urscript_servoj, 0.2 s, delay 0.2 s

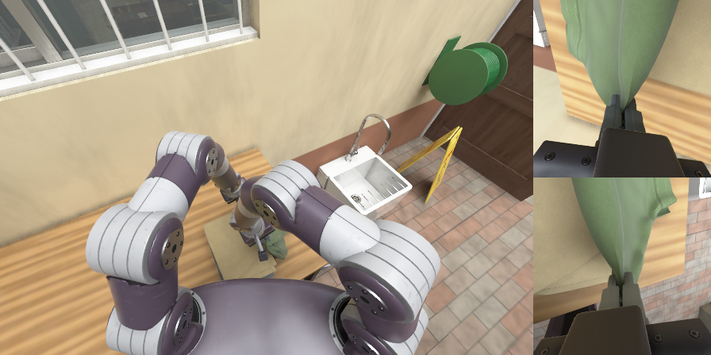R joints -47 22 59 79 -33 29 47, 330 10 969, 14 -25 -96, 48 -83 28, 8. L joints -11 28 52 78 -17 1 -123, 498 108 969, 34 -6 -94, -46 86 -22, 8. Torso joints 863. Base. Camera 17 2 1731, 60 1 -80, 1 -100 0
servoj([-0.8171, 0.3825, 1.0230, 1.3841, -0.5802, 0.5119, 0.8266]) # right
rq_move(233) # right
servoj([-0.1875, 0.4907, 0.9131, 1.3662, -0.2920, 0.0210, -2.1410]) # left
rq_move(233) # left
set_torso([0.863])
set_base([0.000, 0.000, 0.0000])

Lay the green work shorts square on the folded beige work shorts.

servoj([-0.8831, 0.4811, 1.0001, 1.3185, -0.5131, 0.5112, 0.8292]) # right
rq_move(239) # right
servoj([-0.1321, 0.4749, 1.0179, 1.3144, -0.3307, 0.0149, -2.1601]) # left
rq_move(242) # left
set_base([0.000, 0.000, 0.0001])
